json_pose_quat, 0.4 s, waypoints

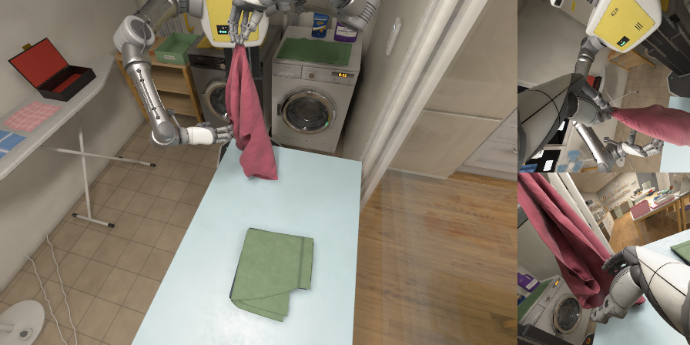R 573 -46 310, -84 34 -42, 38 93 0, 86, tips 10 0 133, 25 102 135, 6 102 135, -11 103 131. L 544 69 627, 18 -39 -90, 81 58 -9, 0, tips 18 -49 134, 27 -57 137, 5 -48 132, -11 -51 131. Base. Camera 1324 158 986, -60 -4 -80, -2 100 -4
{"right": {"position": [0.573, -0.046, 0.310], "rotation": [0.529, -0.161, -0.827, -0.105], "gripper": 0.086, "thumb": [0.010, 0.000, 0.133], "index": [0.025, 0.102, 0.135], "middle": [0.006, 0.102, 0.135], "ring": [-0.011, 0.103, 0.131]}, "left": {"position": [0.544, 0.069, 0.627], "rotation": [0.171, 0.439, 0.871, -0.139], "gripper": 0.000, "thumb": [0.018, -0.049, 0.134], "index": [0.027, -0.057, 0.137], "middle": [0.005, -0.048, 0.132], "ring": [-0.011, -0.051, 0.131]}, "base": [0.000, 0.000, 0.000]}

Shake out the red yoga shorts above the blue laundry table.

{"right": {"thumb": [0.010, -0.001, 0.133], "ring": [-0.011, 0.102, 0.131]}, "left": {"position": [0.543, 0.069, 0.628], "rotation": [0.171, 0.440, 0.871, -0.139], "thumb": [0.022, -0.081, 0.116], "index": [0.019, -0.031, 0.125], "middle": [0.005, -0.045, 0.130], "ring": [-0.011, -0.052, 0.131]}}
